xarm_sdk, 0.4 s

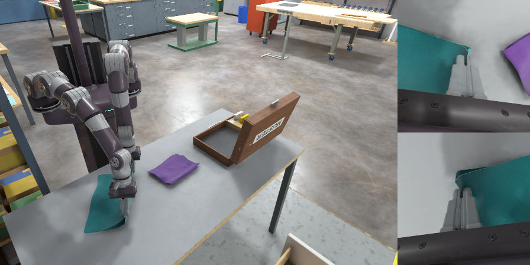R 598 19 55, 30 -12 -95, -35 -94 1, 3. L 364 102 54, -1 0 -100, 34 94 0, 2. Base. Camera 1312 -10 893, -74 36 -57, 43 90 1
right.set_servo_cartesian([598.1, 19.2, 55.5, 179.6, -18.7, -20.2])
right.set_gripper_position(25)
left.set_servo_cartesian([363.7, 101.9, 54.1, -179.8, -0.7, 160.0])
left.set_gripper_position(21)
base.move(0.0, 0.0, 0.0)

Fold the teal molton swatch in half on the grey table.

right.set_servo_cartesian([614.2, 61.9, 32.1, 179.8, -20.7, -19.8])
right.set_gripper_position(396)
left.set_servo_cartesian([378.8, 145.0, 30.6, -180.0, -0.3, 159.9])
left.set_gripper_position(364)
base.move(-0.1, 0.1, 0.0)
